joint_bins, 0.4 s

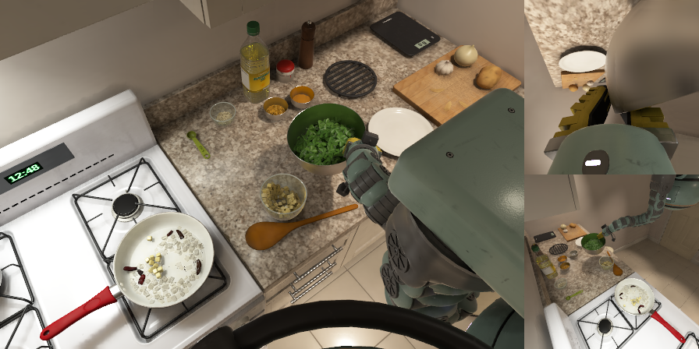R joints 25 -2 26 33 11 -27 65, 551 -253 187, 50 -62 -61, 82 56 10, 1. Torso joints 838. Camera 225 259 935, 46 -30 -84, -58 -81 -2

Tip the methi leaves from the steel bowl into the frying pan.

89 132 130 124 141 132 105 0 128
